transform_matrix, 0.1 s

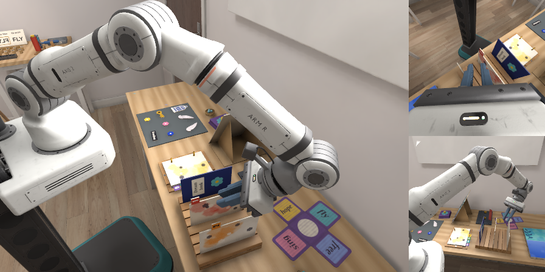R 250 -489 202, -36 63 -69, 81 58 10, 16. Base. Camera -20 -723 669, 53 58 -62, 73 -69 -2
matrix: -0.460 0.810 -0.363 0.250 0.521 0.578 0.628 -0.489 0.719 0.100 -0.688 0.202; gripper: 0.016
base: 0.000 0.000 0.000

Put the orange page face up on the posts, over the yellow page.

matrix: -0.536 0.663 -0.523 0.275 0.413 0.746 0.523 -0.513 0.736 0.065 -0.674 0.204
